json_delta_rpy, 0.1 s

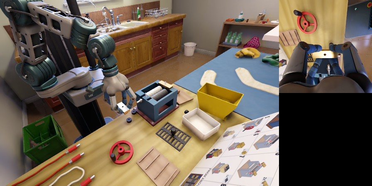R 440 8 137, 13 1 -99, -52 85 -6, 39, tips 0 -29 156, 29 0 157, 0 29 157, -30 0 156. Base. Camera 816 -230 524, -59 55 -60, 73 68 -10

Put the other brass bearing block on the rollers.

{"arm": {"position": {"x": 6.8, "y": 21.6, "z": 8.3}, "rotation": {"roll": 0.1, "pitch": 1.4, "yaw": 0.8}, "grip": 0.15}}
